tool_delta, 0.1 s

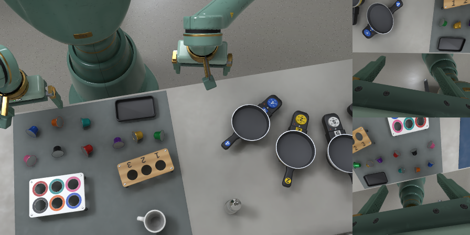R -352 819 326, 0 100 0, -98 0 -17, 110. L 64 807 425, 6 99 11, -100 5 7, 110. Camera 1087, 0 94 34, 100 0 0

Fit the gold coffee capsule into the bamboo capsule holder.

R500500501 L544536538506492524500
